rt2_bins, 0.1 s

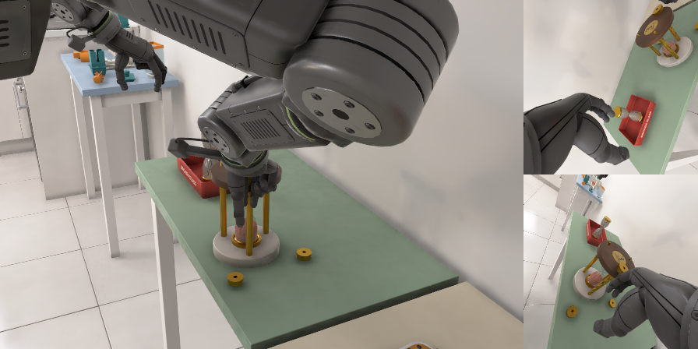R 353 -180 148, 1 0 -100, 84 55 0, 46, tips 12 10 105, 21 68 105, 5 68 105, -9 34 55, -18 33 49. L 436 207 245, 21 24 -95, -77 64 0, 50, tips 13 -7 105, 20 -71 106, 5 -70 105, -8 -34 56, -18 -32 50. Base. Camera -128 -685 533, 65 63 -42, 70 -71 1

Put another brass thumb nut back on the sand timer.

0 129 132 111 128 128 132 110 128 128 128 128 128 128 128 128 128 128 128 128 128 128 128 128 128 128 128 128 128 95 128 128 128 128 128 128 128 128 128 128 128 128 128 128 128 128 128 128
